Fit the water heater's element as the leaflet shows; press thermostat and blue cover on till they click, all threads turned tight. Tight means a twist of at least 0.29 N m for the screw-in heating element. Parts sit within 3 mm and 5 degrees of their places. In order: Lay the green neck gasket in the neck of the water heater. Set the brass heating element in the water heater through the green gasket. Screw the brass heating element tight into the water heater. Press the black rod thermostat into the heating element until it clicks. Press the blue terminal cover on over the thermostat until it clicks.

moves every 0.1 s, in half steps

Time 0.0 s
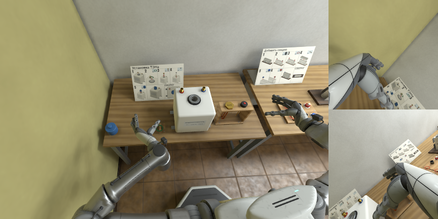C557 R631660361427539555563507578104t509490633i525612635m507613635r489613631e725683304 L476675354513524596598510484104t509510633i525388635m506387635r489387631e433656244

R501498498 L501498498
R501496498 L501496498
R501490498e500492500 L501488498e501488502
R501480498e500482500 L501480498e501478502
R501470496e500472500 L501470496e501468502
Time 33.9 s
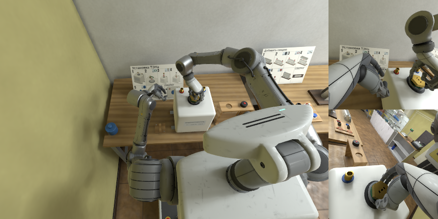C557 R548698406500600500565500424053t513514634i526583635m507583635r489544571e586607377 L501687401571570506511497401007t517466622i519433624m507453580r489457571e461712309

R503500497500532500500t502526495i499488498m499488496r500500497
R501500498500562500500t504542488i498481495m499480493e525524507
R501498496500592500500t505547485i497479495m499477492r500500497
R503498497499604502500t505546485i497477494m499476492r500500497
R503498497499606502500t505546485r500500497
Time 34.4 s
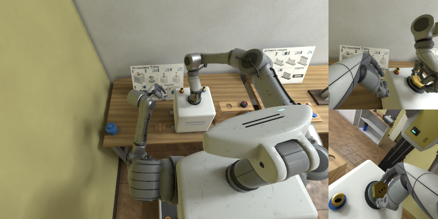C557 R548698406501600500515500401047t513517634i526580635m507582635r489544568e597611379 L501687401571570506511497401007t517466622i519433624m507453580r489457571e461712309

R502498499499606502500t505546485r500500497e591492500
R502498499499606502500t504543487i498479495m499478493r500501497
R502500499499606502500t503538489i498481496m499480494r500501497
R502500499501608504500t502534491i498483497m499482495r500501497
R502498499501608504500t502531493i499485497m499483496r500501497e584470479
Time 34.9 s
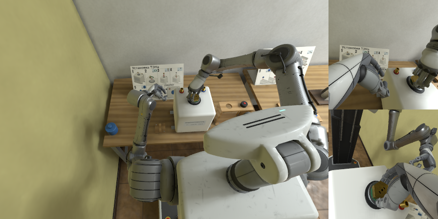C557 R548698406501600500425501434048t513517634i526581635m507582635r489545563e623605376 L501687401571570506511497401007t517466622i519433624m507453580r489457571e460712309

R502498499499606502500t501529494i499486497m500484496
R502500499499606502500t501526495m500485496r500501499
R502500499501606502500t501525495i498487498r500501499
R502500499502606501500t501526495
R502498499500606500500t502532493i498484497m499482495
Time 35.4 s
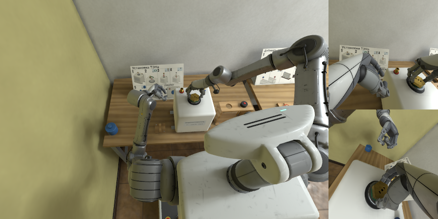C557 R547698407500600499408500539048t513517634i526581635m507582635r489546560e632592371 L501687401571570506511497401007t517466622i519433624m507453580r489457571e460712309

R502498499500606500500t503539489i498481495m499479493
R502498499502606499500t503540488i498480495m499478493e448482507
R502498499502606499500t503540488m499479493e467522516
R505500497501606498500t503540488i498482495m498480493e463540521
R505500495501606496500t502538490i498483496m498481494
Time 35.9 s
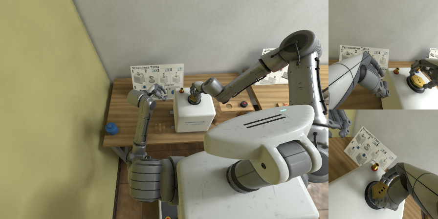C557 R548698407498600499475500597047t513517634i526580635m508581635r489546560e621591373 L501687401571570506511497401007t517466622i519433624m507453580r489457571e461712309

R504500495501598496500t502534492i498485497m498483495
R504500495501560496500t501530493i498486497m499485495
R504500495501520496500t501527494i498488498m500487496
R505500495501504498500t500524495i499489498m500488497
Rt500524495m499487496
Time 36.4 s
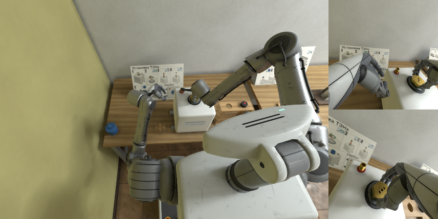C557 R548699407499600500532500595048t513517634i526581635m508582635r489546560e610592375 L501687401571570506511497401007t517466622i519433624m507453580r489457571e461712309

R503498497t501527494i498487497m499485495
Rt501527494
Rt500527494
R503498497t500527494m499485496
Rt500524496i499489498m499487497
Rt500510499i499495499m499495499
R504498495500498500500t500499500i500501500m500500499
R504500495500496500500m500501500
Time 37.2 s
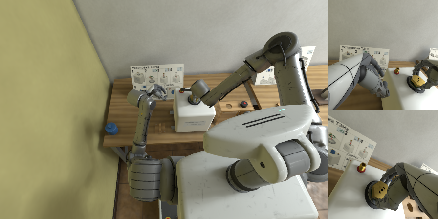C557 R548699407500600500531500595051t513516634i526582635m508583635r489546560e610592375 L501687401571570506511497401007t517466622i519433624m507453580r489457571e461712309

R503500497500496500500t500499500
R503498497500494500500i500501500m500501500
R501498496500492500500t500498500i500502500m500502500
R501498496500484500500t499495500i500506500m500506500r500499502
R501498498500474500500t499494500i499509500m500507500r500499506
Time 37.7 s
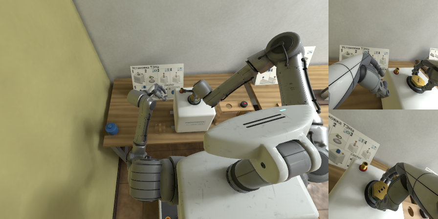C557 R548699407500600500521500598059t512512634i526587635m508588635r489546561e612592375 L501687401571570506511497401007t517466622i519433624m507453580r489457571e461712309

R501498498500446500500t499497500m499505500r500499507e545502496
R501498498499414502500i499503500r500499506
R502498499499396502500t500501500r500499505e589506485
R504498499501392502500i500499500r500499504
R503498497499392502500r500499503e560506485
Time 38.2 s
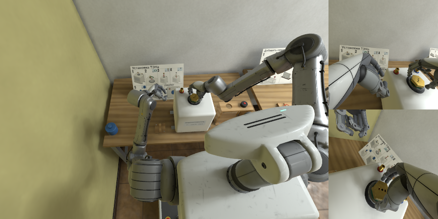C557 R548699407501600500440500580065t512510634i525592635m507591635r489544570e629593372 L501687401571570506511497401007t517466622i519433624m507453580r489457571e461712309

R501498496499392502500
R499496498499392504500
R501498498499392504500
R501498498498392501500e458512516
R501496498498392501500
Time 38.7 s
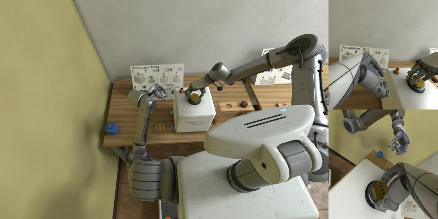C557 R548699406500600501400500490065t512510634i525591635m507591635r489543571e628593372 L501687401571570506511497401007t517466622i519433624m507453580r489457571e461712309

R501496498498392499500e451556526
R501498496498392499500e445572528
R505500497499394498500e429570526
R502500499499394498500
R501498498499392498500
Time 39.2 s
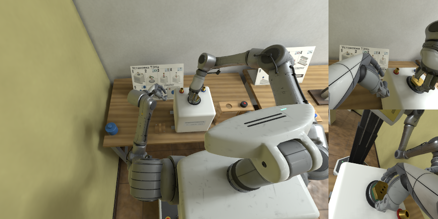C557 R548699406499600501447500415064t512511634i525591635m507591635r489543571e613607378 L501687401571570506511497401007t517466622i519433624m507453580r489457571e461712309

R497498495501392498500e403544507
R497496495501392498500
R501498498501392496500
R501496498501392496500
R501496496501396496500
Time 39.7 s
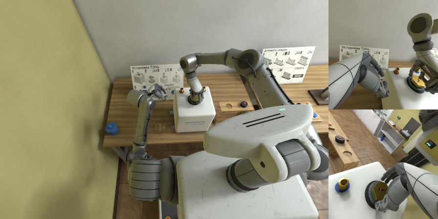C557 R548699406499600500554501416065t512510634i525591635m507591635r489543571e590611378 L501687401571570506511497401007t517466622i519433624m507453580r489457571e461712309

R501496496501430498500
R501498498501472498500
hold
R502498499
Rt500501500i500499500m500499500
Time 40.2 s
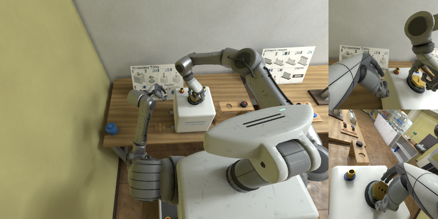C557 R548699407500600500571500430065t512510634i525591635m507591635r489543571e585608377 L501687402571570506511497401007t517466622i519433624m507453580r489457571e461712309

R501498496501498498500t501504500i500495500m500495500
R503498497t501507500i500492500m500492500
R502498499t502510500i500490500m500490500
R502498499500502500500t501509500i500495500m500495500
R503498497500506500500t500498500i500499500
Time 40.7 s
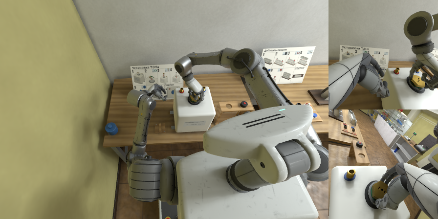C557 R548699407501600500571500430051t513516634i525583636m507583636r489543571e585608377 L501687401571570506511497401007t517466622i519433624m507453580r489457571e461712309

R503498497500508500500t501513498i500494499m500493498r500500499
R503500497500516500500t502531493i499485497m500485495r500500497
R502500499502528501500t505547485i498478495m499478492
R503498497502558501500t505546485r500500497e523518506
R503498497501588502500t505547484i497476494m499476492r500500497
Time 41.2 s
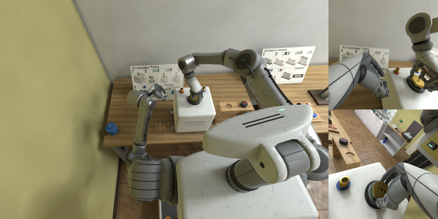C557 R548699406501600501542500409047t513518634i526581635m507582635r489543568e588610377 L501687401571570506511497401007t517466622i519433624m507453580r489457571e461712309

R503498497499604502500t505547483r500500497
R503498497499608502500t505544485i498477495m499477493r500500497
R502498499499608502500t504540488i498480496m499480494r500501497e588498503
R502500499501608502500t503535491i499482497m499482495r500501497
R502500499501608502500t502529493i498485497m499485496r500501497
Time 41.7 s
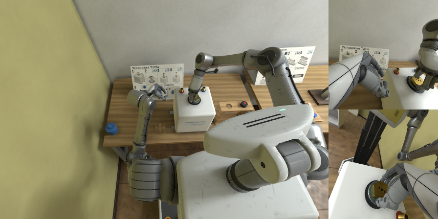C557 R548699407501600500454501411048t513518634i526581635m507582635r489544563e611610379 L501687401571570506511497401007t517466622i519433624m507453580r489457571e461712309

R502500499501608502500t502524495i499488498m499487497
R502500499501608502500t501520496i499490498m499489497r500501498
R502500499501608502500t501520496
R502498499501608502500t502525495i499488498m499487497r500502499
R502498499502608501500t503535491i498483497m499482495
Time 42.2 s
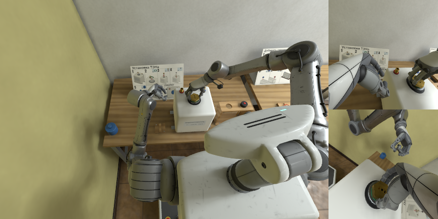C557 R547699407501600499400501504048t513517634i526581635m507582635r489546560e632601373 L501687401571570506511497401007t517466622i519433624m507453580r489457571e460712309

R501498498502608501500t505545485i497477494m499477492
R501498498502608501500t505546484m499476492
R501498498502608501500t505546484m499477492e429434495
R500498500502608499500t504543486i498479495m499479493e429460501
R500498500503608497500t504540488i499481496m500481494e445498510
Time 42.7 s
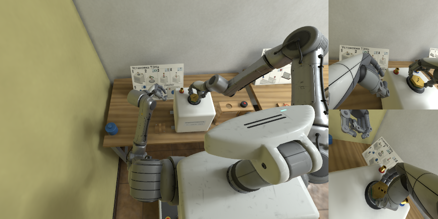C557 R547699407499600499452500588047t513516634i525580635m506580635r489547560e622585371 L501687401571570506511497401007t517466622i519433624m507453580r489457571e461712309

R502498499503608497500t503535491i499485497m500484495e464536519
R503498497501606496500t502529494i499488498m500487497e454546523
R504500495501604496500t502524495i499491498m499490497
R502500494501570496500t501519497i499493499m499492498
R500498494501528496500t501518497i499494499
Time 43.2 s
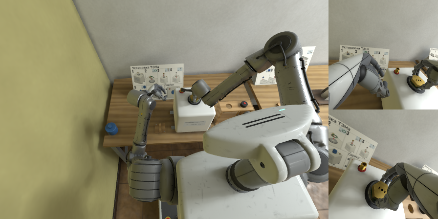C557 R548699407500600500531500595049t513517634i526581635m507582635r489547560e610592375 L501687401571570506511497401007t517466622i519433624m507453580r489457571e461712309

R501498496t502523496i499490498m500489497
Rt503535492i498483497m499483495
Rt505546485i498477494m499477492
Rt505547484m499476492
Rt505546484i498476494
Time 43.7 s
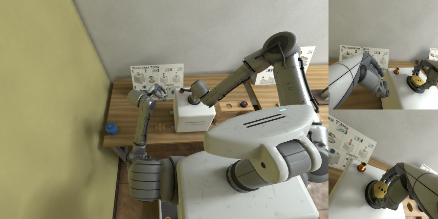C557 R548699407501600500532500595047t513518634i526581635m507582635r489547560e608592375 L501687401571570506511497401007t517466622i519433624m507453580r489457571e461712309

R502498501t505544485i497477494
Rt504541487i497479495m499478493
Rt503536490i498482496m499482494
Rt503529493i499486497m499485496
Rt502524495i499488498m499487497
Rt501515498i499493499m500492498
Rt500503500i500499500m500499500
R502500499500498500500t500501500i500501500m500501500
R501500496500496500500t500501500
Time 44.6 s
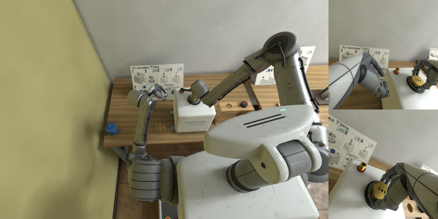C557 R548699407501600500531500595051t513514634i526582635m507582636r489547560e609592375 L501687401571570506511497401007t517466622i519433624m507453580r489457571e461712309

R501498496500496500500t500501500i500501500m500501500
R502498499500494500500t500500499i500501500m500501500
R502500499500490500500t500497500i500504500m500504500
R502500499502480501500t499495500i500508500m500507500r500498504
R501498498499462502500t499493500i500509500m500508500r500499505e532498496
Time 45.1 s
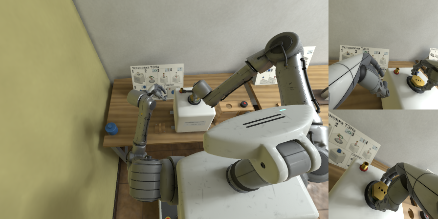C557 R548699407501600500518500598061t512511634i526588636m507588636r489546562e611592375 L501687401571570506511497401007t517466622i519433624m507453580r489457571e461712309

R501498498499430502500t500497500i500505500m500505500r500499506
R503498497499404502500t500501500r500499506e586504488
R504498495499394502500r500499505
R503498497499392502500r500498504
R502498499499392502500
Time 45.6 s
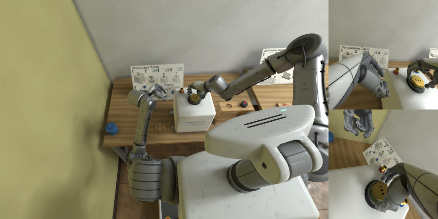C557 R548699407501600501433500574065t512510634i526592635m507591636r489544570e630593372 L501687401571570506511497401007t517466622i519433624m507453580r489457571e461712309

R503498497498394501500
R501498496498394501500
R499498498498394501500e470510512
R501498498498394501500
R502498499498392501500e454546525
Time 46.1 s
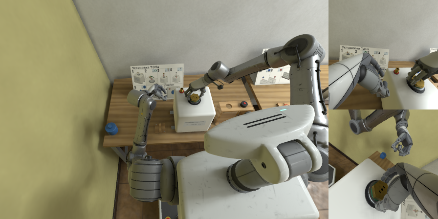C557 R548699407500600502402501482065t512510634i526592635m507591636r489543571e627594373 L501687401571570506511497401007t517466622i519433624m507453580r489457571e461712309

R501498498498392501500e449566528
R503498497496394499500e439574527
R503500497497394497500
R501498498499394498500
R497498495499394498500e402550511
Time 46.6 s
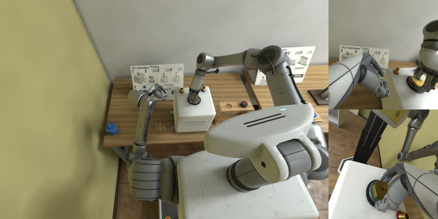C557 R548699407499600501464500407065t512510634i526592635m507591636r489543571e610608378 L501687401571570506511497401007t517466622i519433624m507453580r489457571e461712309

R499498496499394498500
R501498496501394496500
R501498496501394496500
R499498498501394496500
R499498498499410498500
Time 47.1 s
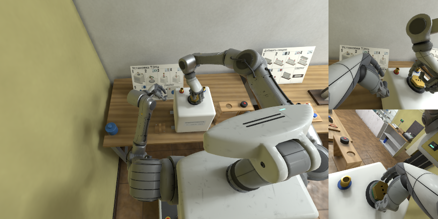C557 R548699407499600500558501419065t512510634i526592635m507591636r489543571e589610378 L501687401571570506511497401007t517466622i519433624m507453580r489457571e461712309

R501496498499452498500
R503496497501486498500
hold
hold
R499500496500498500500t500503500i500497500m500497500
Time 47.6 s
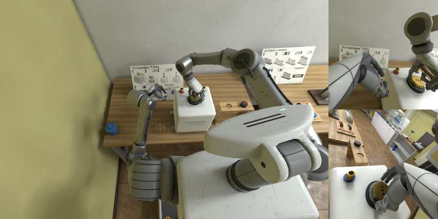C557 R548699407500600500568500427065t512511634i526592635m507591636r489543571e585609377 L501687401571570506511497401007t517466622i519433624m507453580r489457571e461712309

R497500495t501506500i500494500m500493500
Rt501509500i500491500m500490500
R503498497502502501500t502510500i500490500m500494499
R503498497502506501500t500499500i500495500m500494500
R503498497500510500500t500506499m500495498
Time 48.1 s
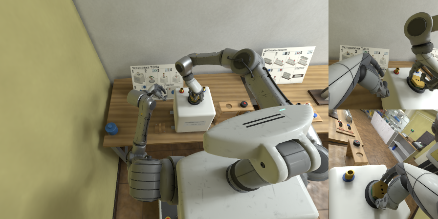C557 R548699406500600500567500425052t513515634i526583636m507583636r489543571e585609377 L501687401571570506511497401007t517466622i519433624m507453580r489457571e461712309

R503498497500518500500t502525495i498489498m499487497r500501498
R501498498500532500500t504543487i498481495m499480493r500500497
R501498498500564500500t505547484i498478494m499478492r500500497
R503498497502592501500t505547484i498476494m499476492r500500497
R503498497501602502500t505546484r500500497e570510509
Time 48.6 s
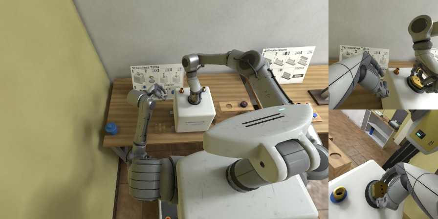C557 R548699406501600501516501401047t513518634i526582635m507582635r489544567e593613378 L501687401571570506511497401007t517466622i519433624m507453580r489457571e461712309

R503498497499606502500t505545484r500500497
R503498497499608502500t504541487i497480495m499479493r500501497
R503498497501606502500t503536490i498483497m499482495r500501497
R503498497501606502500t502531492i498485497m500484495r500501497
R501498498501606502500t502528494i499487498m500486496r500501497e594474482
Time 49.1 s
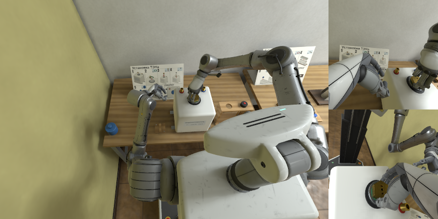C557 R548699407502600500432501427048t513518634i526582635m507582635r489545563e618609378 L501687401571570506511497401007t517466622i519433624m507453580r489457571e461712309

R501498498501606502500t502525495i499488498m500487497
R501498498501606502500t502524495i499489498m499488497r500501499
R503498497501606502500t502524495r500501499
R501498496503606503500t502531493i498486498m499485496
R499498496504606501500t504539489i498481496m499481494
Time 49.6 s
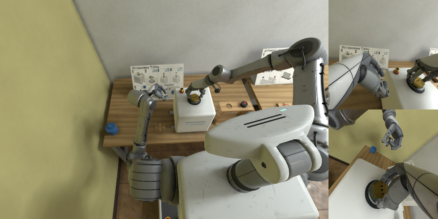C557 R548700407500600500404500529048t513517634i526582635m507582635r489546560e633597372 L501687401571570506511497401007t517466622i519433624m507453580r489457571e460712309

R499498498502606501500t504544486i498479495m499478493
R499496498502606501500t504544486e432446498
R499496498502606499500t504543486i498480495m499479493e443478505
R501498498502606499500t504541488i498483496m500482494e459516514
R501498496503606497500t503536490i498486497m500485495e467546522
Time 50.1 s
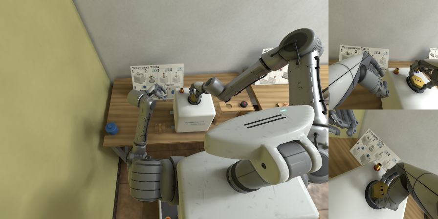C557 R548700407499600499475500597048t513517634i526580635m507581635r489546560e621588372 L501687401571570506511497401007t517466622i519433624m507453580r489457571e461712309

R501498496501606496500t502531493i499488498m500487496
R502498494501598496500t502526495i499490498m499489497
R500498494503560497500t501523495i499491498m499490497
R499498496503520497500t501521496i499492498
Rt501524495i499489498m500488497
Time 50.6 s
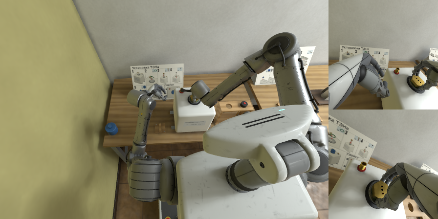C557 R548700407500600500532500595049t513517634i526582635m507582636r489546560e610593375 L501687401571570506511497401007t517466622i519433624m507453580r489457571e461712309

Rt502534491i498484497m500483495r500500501
Rt502531492i498485497m500484495
Rt500511499i500495500m499495499r499500500
Rt500499500i500501500m499500500r500500499
R501498498500498500500t500499500m500501500
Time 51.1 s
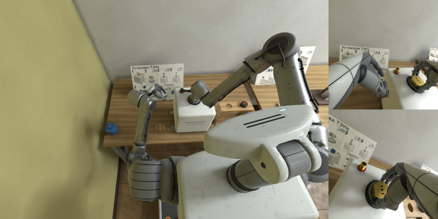C557 R548700407500600501531499595050t513517634i526583636m507583636r489546560e609593375 L501687401571570506511497401007t517466622i519433624m507453580r489457571e461712309

R501498498500496500500t500499500i500501500m500501500
R501498498500494500500t500499500i500501500m500501500
R502498499500492500500t500498500i500503500m500503500
R503498497500484500500t499494500i500507500m500506500r500499503
R501498496500470500500m500507500r500499506e523498498
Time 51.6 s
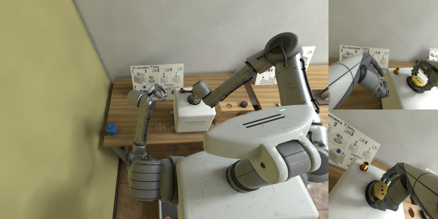C557 R548699407501600500520499598061t512512634i526589636m507588636r489545561e611593375 L501687401571570506511497401007t517466622i519433624m507453580r489457571e461712309

R501500498500438500500t500497500r500499506
R501498498499410502500m500502500r500499506e579504490
R503498497498396501500r500499505
R505498497499392502500r500499505e577506484
R503498497499394502500
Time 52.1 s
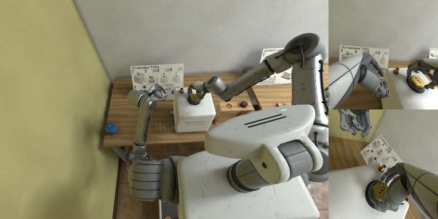C557 R547700407501600501445500584065t512510634i526591635m507591636r489544570e628592372 L501687401571570506511497401007t517466622i519433624m507453580r489457571e461712309

R503498497498394501500
R501498498498394501500
R501498498498394501500
R501498498498394501500
R501496498498394501500e451532522
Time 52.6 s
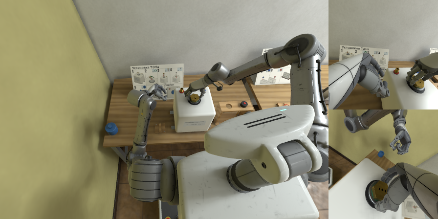C557 R548700407501600502401501489065t512510634i526591635m507591636r489544571e627593372 L501687401571570506511497401007t517466622i519433624m507453580r489457571e461712309

R501496498498394501500e453560527
R501498496498394499500e447572527
R503500497497394497500e429572524
R502500499497394497500
R501498498499394498500
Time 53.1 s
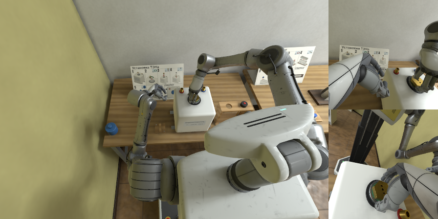C557 R548700407499600501457500410065t512510634i526591635m507591636r489544571e612608378 L501687401571570506511497401007t517466622i519433624m507453580r489457571e461712309

R499498496499394498500e401544506
R499498496499394496500
R499498496501394496500
R499496498501394496500
R501496498501400496500
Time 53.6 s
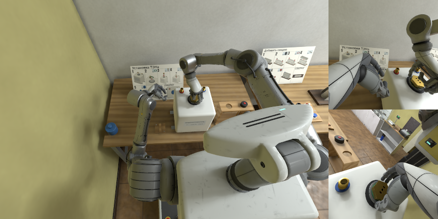C557 R548700407499600500553501415065t512510634i526591635m507591636r489544571e590611378 L501687401571570506511497401007t517466622i519433624m507453580r489457571e461712309

R501496496499438498500
R501498496499478498500
hold
hold
R501498498502500501500t500502500i500498500m500498500
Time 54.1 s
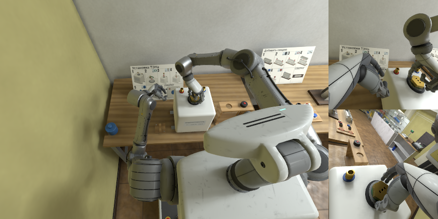C557 R548700407501600500568499426065t512510634i526591635m507591636r489544571e585609377 L501687401571570506511497401007t517466622i519433624m507453580r489457571e461712309

R501496496501498502500t501505500i500495500m500494500
R503496497501500502500t501509500i500492500m500491499
R502498499500504500500t502510500i500490500m500490499
R502498499500506500500t502510500i500495500m500495500
R503498497500510500500t500499500i500499500m500499500
